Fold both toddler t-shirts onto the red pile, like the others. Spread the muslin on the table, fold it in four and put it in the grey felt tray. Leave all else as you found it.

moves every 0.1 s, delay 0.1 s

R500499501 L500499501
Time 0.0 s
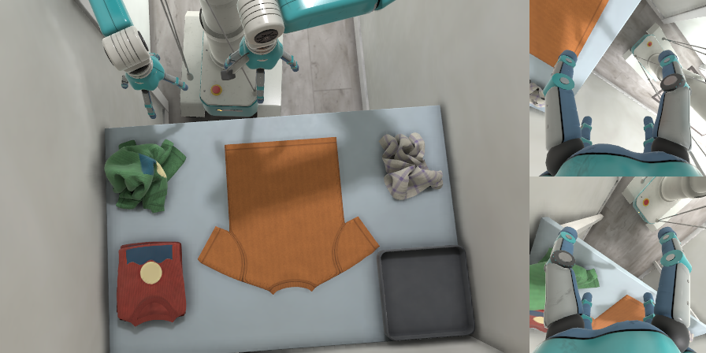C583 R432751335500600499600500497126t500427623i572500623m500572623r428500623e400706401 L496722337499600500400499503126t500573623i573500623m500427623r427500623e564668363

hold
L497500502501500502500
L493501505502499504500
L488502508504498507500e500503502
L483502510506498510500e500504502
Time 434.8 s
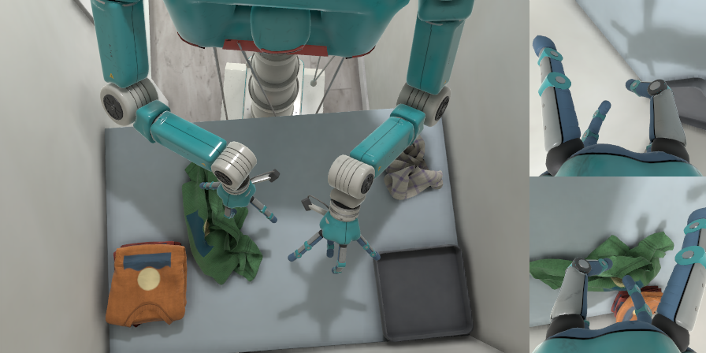C583 R483758264498596471450473418025t500481623i596500608m500519623r405500610e426726320 L536737233492562422490578562035t500524623i592500612m500476623r404500609e587733321

R501501500500516496500
R501501500500517496500
R501501499501517496500
R501501499501516495500
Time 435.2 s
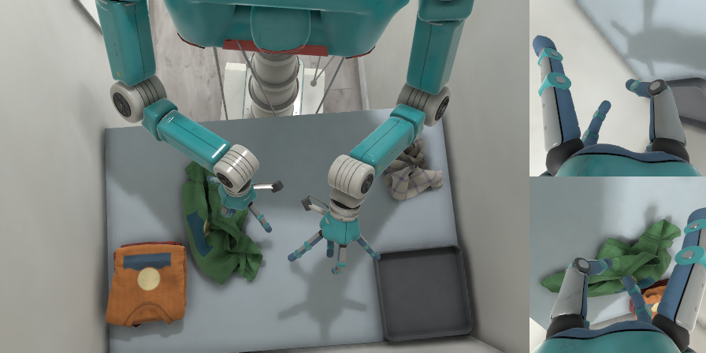C583 R483759264497596473429478433025t500481623i596500608m500519623r405500610e431728322 L536737233492562422490578562035t500524623i592500612m500476623r404500609e587733321

R501501500501516495500
R501501500501517496500
R500502499501517496500
R501502499501516496500
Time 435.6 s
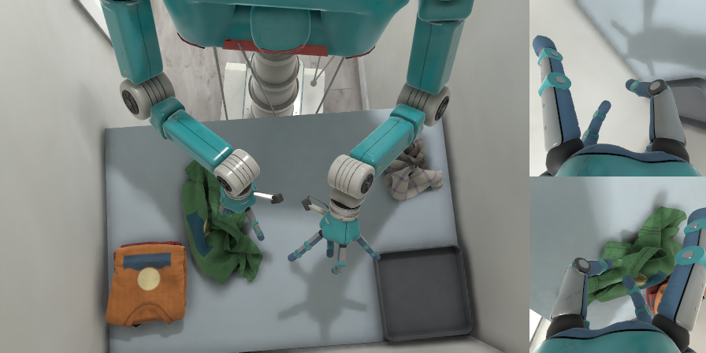C583 R484760263497597475413485452025t500481623i596500608m500519623r405500610e435730324 L536737233492562422490578562035t500524623i592500612m500476623r404500609e587733321

R500502499500516496500
R501502499500517496500e507501503
R500502499501517496500
R500502499501516496500
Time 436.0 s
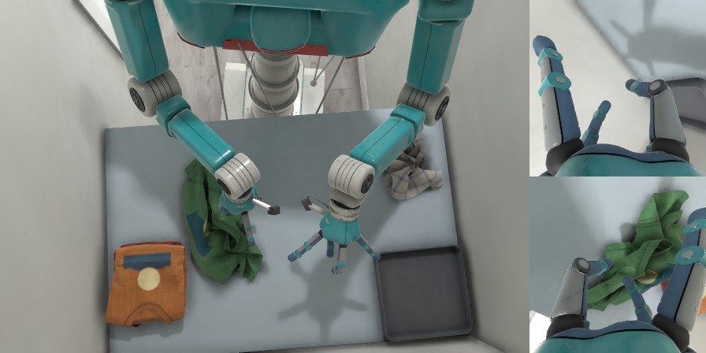C583 R484761263497597477404491475025t500481623i596500608m500519623r405500610e438731326 L536737233492562422490578562035t500524623i592500612m500476623r404500609e587733321

R500503500501516496500
R501503499501517496500
R501504499502517496500
R500506499503516497500
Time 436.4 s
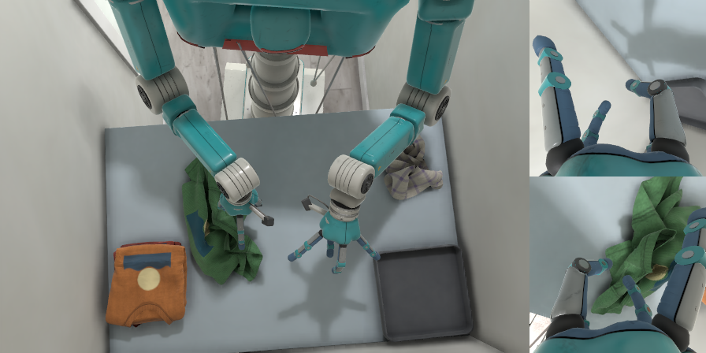C583 R484764262498598480400498500025t500481623i596500608m500519623r405500610e442732328 L536737233492562422490578562035t500524623i592500612m500476623r404500609e587733321

R500512498504516498500
R500517498505516499500
R500519498505515498500
R499518498504513498500
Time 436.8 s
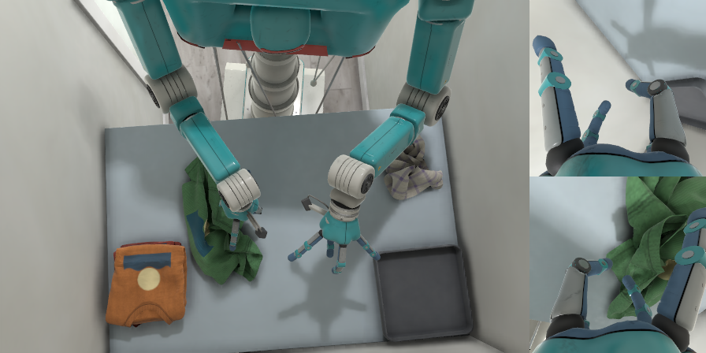C583 R484770261497599487402499521025t500481623i596500608m500519623r405500610e446731328 L536737233492562422490578562035t500524623i592500612m500476623r404500609e587733321

R499514499503509499500
R500509499502506500500
R501504500
R501500501500501500500
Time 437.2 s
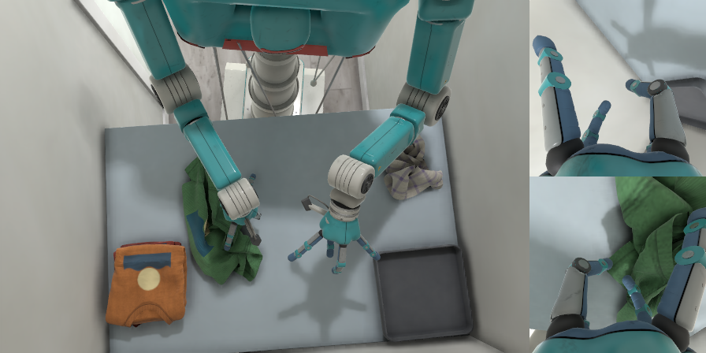C583 R484776260497600492406500533025t500481623i596500608m500519623r405500610e449730327 L536737233492562422490578562035t500524623i592500612m500476623r404500609e587733321

R500499501
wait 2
R499502501
R499505501
R498506501
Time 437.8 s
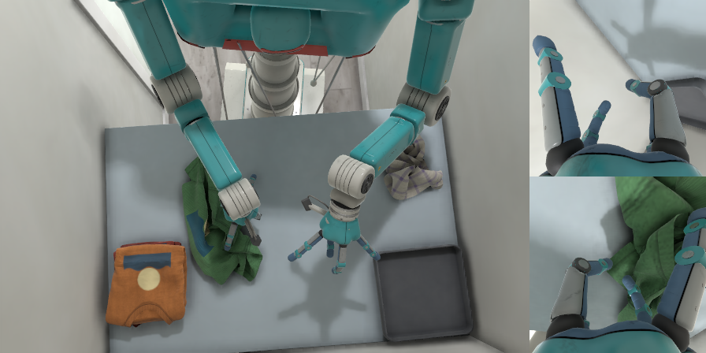C583 R484777261497600492406500534025t500481623i596500608m500519623r405500610e449731328 L536737233492562422490578562035t500524623i592500612m500476623r404500609e587733321

R499505500
R499503500
Rt500502500i500500501m500496499r499500499
R500499501t500505498i498500502m500491496r501500500
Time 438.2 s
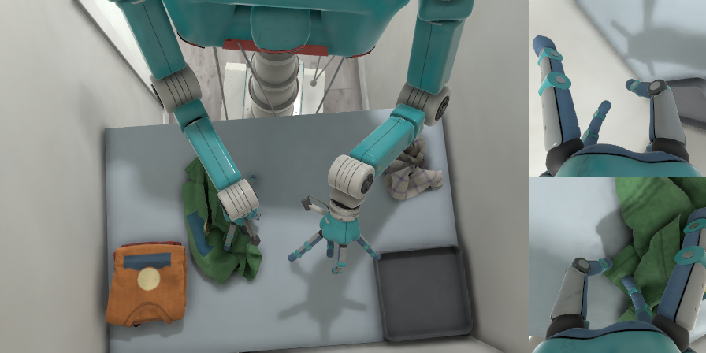C583 R483779260497600492406500534024t500481623i596500608m500519623r405500610e449731328 L536737233492562422490578562035t500524623i592500612m500476623r404500609e587733321

Rt500508496i495500504m500487494r504500503
Rt500506497i493500506m500491496r506500505
Rt500501500i494500505m500498500
Rt500498502m500503502
